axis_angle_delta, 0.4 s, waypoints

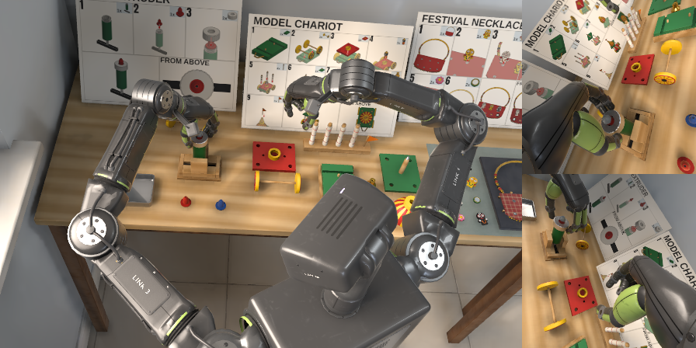R 446 -183 203, 0 1 -100, 97 26 0, 20, tips 15 22 124, 15 71 125, 6 43 74, -10 40 66, -21 39 60. L 547 19 129, -1 -1 -100, -26 97 -1, 42, tips 15 -18 124, 24 -75 125, 6 -75 125, -10 -40 66, -22 -39 59. Base. Camera -202 369 1132, 48 -35 -81, -49 -87 9

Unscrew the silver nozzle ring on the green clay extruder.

right position: 0.0 0.0 0.0; rotation: 0.98 0.07 0.18 0.1; thumb: 0.0 0.0 0.0; index: 0.0 0.0 0.0; middle: -0.1 0.1 0.0; ring: 0.0 0.0 0.0; little: 0.0 0.0 0.0
left position: 0.0 -0.1 -0.1; rotation: -0.01 -0.01 -1.00 34.5; gripper: 4.2; thumb: 0.0 -0.1 0.0; index: 0.0 0.0 0.0; middle: 0.0 0.0 0.0; ring: 0.0 0.0 0.0; little: 0.0 0.0 0.0
base: 0.0 0.0 0.0
